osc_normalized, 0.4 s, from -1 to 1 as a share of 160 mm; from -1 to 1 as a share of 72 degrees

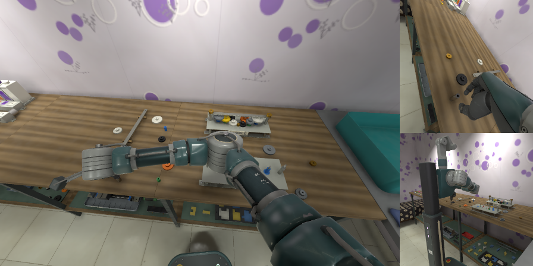R 421 291 74, -1 0 -100, 87 50 -1, 11, tips 15 28 124, 15 66 126, 7 43 74, -10 40 66, -21 39 60. Base. Camera 132 -5 591, 67 -5 -74, -7 -100 0

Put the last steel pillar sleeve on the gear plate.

[0.000, 0.056, -0.010, 0.000, 0.000, 0.000, 0.76, 0.000, 0.000, 0.000, 0.000, 0.000, 0.000, 0.000, 0.000, 0.000, 0.000, 0.000, 0.000, 0.000, 0.000, 0.000, 0.000, 0.000, 0.000]
